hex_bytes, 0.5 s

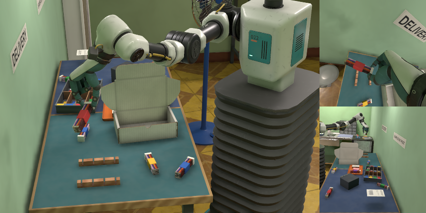R -206 582 1163, 10 99 -8, -95 12 29, 9, tips 15 30 124, 15 62 125, 7 46 63, -10 43 56, -22 42 51. Base. Camera 881, 0 46 89, 100 1 0

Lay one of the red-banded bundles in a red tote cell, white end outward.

7FB802800800800800FFF8008008008008008008008008008008008008008008004BD41C72A
